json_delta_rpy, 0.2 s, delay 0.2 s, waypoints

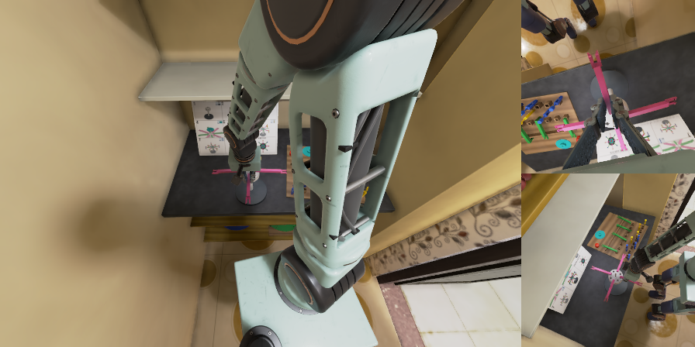R 392 76 196, 20 -5 -98, 22 98 0, 11. Camera -8 119 753, 59 -13 -80, -22 -98 0

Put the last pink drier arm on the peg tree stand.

{"arm": {"position": {"x": 0.0, "y": 0.0, "z": -8.0}, "rotation": {"roll": 0.5, "pitch": -0.2, "yaw": 0.5}, "grip": 0.05}}
